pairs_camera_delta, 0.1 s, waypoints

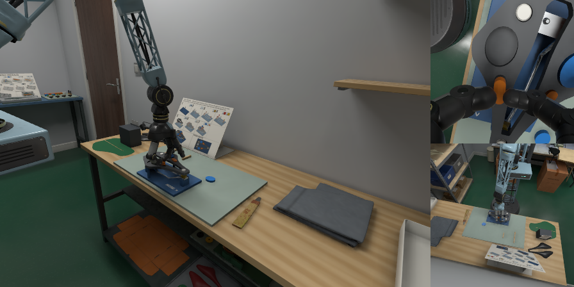R -221 76 924, -5 93 35, 44 -30 85, 6, tips 0 -19 158, 30 112 167, 0 11 160, -30 105 172. Base. Camera 514, 4 -93 -36

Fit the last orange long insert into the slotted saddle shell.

position x=+0 y=+3 z=+1 rotation rx=+0.0 ry=+1.0 rz=+0.3 grip=-6 thumb thumb_x=+0 thumb_y=+3 thumb_z=-2 index index_x=+0 index_y=+0 index_z=+0 middle middle_x=+0 middle_y=-5 middle_z=-3 ring ring_x=+0 ring_y=+1 ring_z=-1 | base forward=+0 left=+0 turn_left=+0.0
